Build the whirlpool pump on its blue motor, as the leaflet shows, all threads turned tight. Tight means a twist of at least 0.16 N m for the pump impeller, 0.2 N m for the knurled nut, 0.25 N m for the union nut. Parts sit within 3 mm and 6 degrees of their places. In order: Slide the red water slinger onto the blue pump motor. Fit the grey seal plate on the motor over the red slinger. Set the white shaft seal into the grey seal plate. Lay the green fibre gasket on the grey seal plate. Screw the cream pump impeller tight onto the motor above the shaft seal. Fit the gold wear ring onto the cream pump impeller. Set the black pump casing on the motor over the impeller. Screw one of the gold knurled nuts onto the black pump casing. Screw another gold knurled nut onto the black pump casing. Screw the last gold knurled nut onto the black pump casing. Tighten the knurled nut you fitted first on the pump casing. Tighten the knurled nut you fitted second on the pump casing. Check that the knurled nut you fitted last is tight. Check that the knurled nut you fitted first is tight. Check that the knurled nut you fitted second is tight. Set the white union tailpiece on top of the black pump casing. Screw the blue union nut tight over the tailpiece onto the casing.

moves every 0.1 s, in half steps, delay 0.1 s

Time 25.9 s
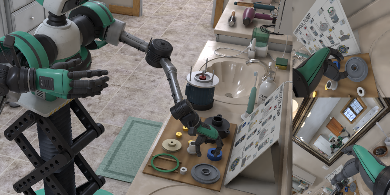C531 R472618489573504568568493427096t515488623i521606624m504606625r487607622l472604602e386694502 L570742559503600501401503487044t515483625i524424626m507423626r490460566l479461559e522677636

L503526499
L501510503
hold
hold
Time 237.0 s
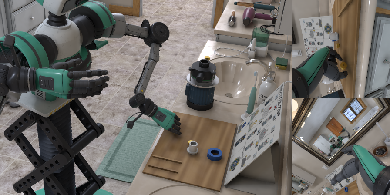C531 R472618490573504568568493427096t515488623i521606624m504606625r487607622l472604602e386694502 L544759622555568548433502574025t515481624i515426625m507456574r490460566l478461560e521675685

L495506498525500474500
L497504497521500477500
L497504497517498481500e501520457
L498502499512498488500
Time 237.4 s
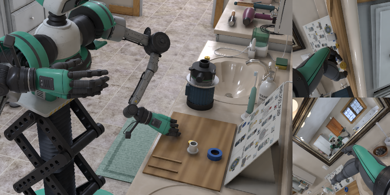C531 R472618490573504568568493427096t515488623i521606624m504606625r487607622l472604602e386694502 L544759621566549558433502574025t515481624i515426625m507456574r490460566l478461560e522682675

L498502499505500493500
hold
L500500500
hold
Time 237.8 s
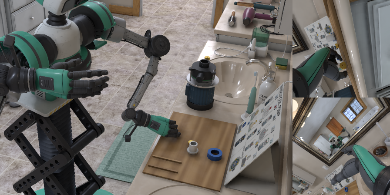C531 R472618490573504568568493427096t515488623i521606624m504606625r487607622l472604602e386694502 L544759621567544560433502574025t515481624i515426625m507456574r490460566l478461560e522684671

hold
Lt500498500i500501500
Lt500495500i500505500
Lt500495500
Lt500495500i500505500
Lt500496500i500505500
Lt500496500i500505500
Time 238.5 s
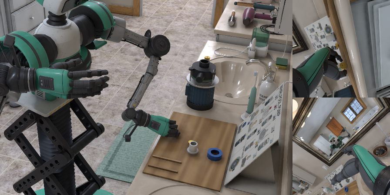C531 R472618490573504568568493427096t515488623i521606624m504606625r487607622l472604602e386694502 L544759621567544560433502574018t515476624i515430625m507456574r490460566l478461560e522684671

Lt500496500i500505500
Lt500496500i500505500
Lt500496500i500505500
Lt500496499i500505499
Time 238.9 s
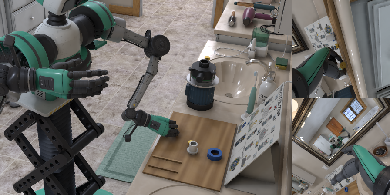C531 R472618490573504568568493427096t515488623i521606624m504606625r487607622l472604602e386694502 L544759621567544560433502574012t515472625i515435626m507456574r490460566l478461560e522684671

Lt501489497i502511496m500500497r500500497l501499498
Lt502483495i503517494
Li503516494m500500497r500500497l501500497
L499494502499500502500t501482495i502516495m500500497r500500497l500500498
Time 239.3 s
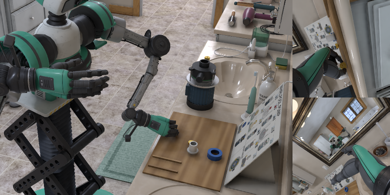C531 R472618490573504568568493427096t515488623i521606624m504606625r487607622l472604602e386694502 L544759621567544560433502574010t515471624i516437625m507456572r490460564l479460558e522684671

L499488502498500505500m500500497r500500497l500500498
L501486503495500507500m500500497r500500497l500500498
L501490503495500507500
L502490501491500511500i503517494m500500497r500499497l500499498
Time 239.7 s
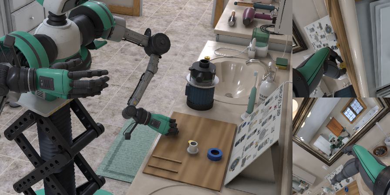C531 R472618490573504568568493427096t515488623i521606624m504606625r487607622l472604602e386694502 L544758622566547559433501574009t515470624i515437625m507456568r490460561l479460555e522682673

L501488503486500516500
L505488504481500522500m500500497r500499498l500499498
L504490506477500527500
L505490504475500528500m500499498r499499498l500499498
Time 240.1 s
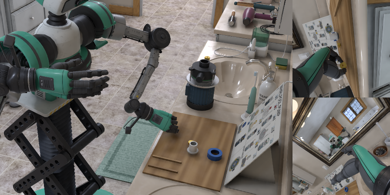C531 R472618489573504568568493427096t515488623i521606624m504606625r487607622l472604602e386694502 L544756622560558554433500574009t515471624i515437625m507456565r490459558l478459553e522678680

L504490506474500530500
L505490504474500530500e483464554
L505492504474500530500m500500499r500498499e480464555
L505494504475500528500e477470551
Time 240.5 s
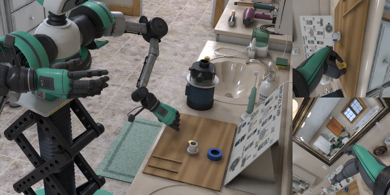C531 R472618490573504568568493427096t515488623i521606624m504606625r487607622l472604602e386694502 L545755622544580540433500574010t515471624i515437625m507455563r490458556l478458551e518670695

L505496504475500528500
L505496504475500528500
L507496505472500529500
L506498507474500530500
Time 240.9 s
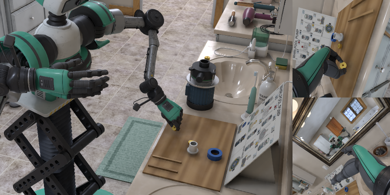C531 R472618490573504568568493427096t515488623i521606624m504606625r487607622l472604602e386694502 L545755622527593524433500574009t515471624i515437625m507455563r490457556l478458551e512665704

L506498507474500530500
L507500505475500528500
L507500505475500528500
L504500506474500530500
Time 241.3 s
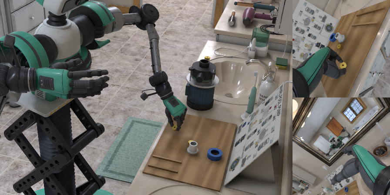C531 R472618490573504568568493427096t515488623i521606624m504606625r487607622l472604602e386694502 L545755623510599508433500574009t515471624i515437625m507455563r490457556l478458551e509663709

L504500506474500530500
L504502506475500528500
L505502504478500525500
L505502504479500523500
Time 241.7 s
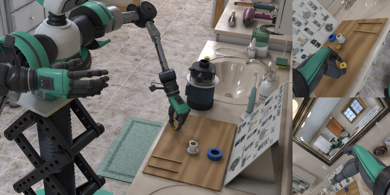C531 R472618490573504568568493427096t515488623i521606624m504606625r487607622l472604602e386694502 L545755623490599490433500575009t515471624i515437625m507455563r490457556l478458551e506661711

L505502504481500522500
L505502504482500521500
L504502502484500517500t503483494
L502500501485500513500
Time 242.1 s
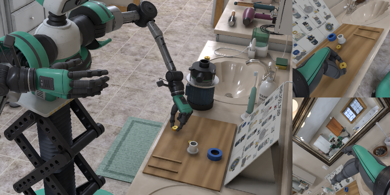C531 R472618490573504568568493427096t515488623i521606624m504606625r487607622l472604602e386694502 L546755624475594477433500574009t515471624i515437625m507455563r490457556l478458551e507661711

L500500500492500509500
L498498499496500505500
hold
hold
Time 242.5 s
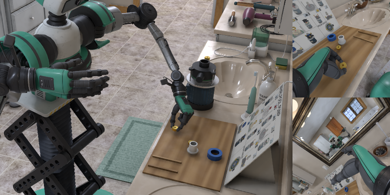C531 R472618490573504568568493427096t515488623i521606624m504606625r487607622l472604602e386694502 L546755623469590471433501574009t516470624i515437625m507455563r490457556l478458551e507663711

L500508500499500502500
L500516500
L500518500498500504500
L501512503
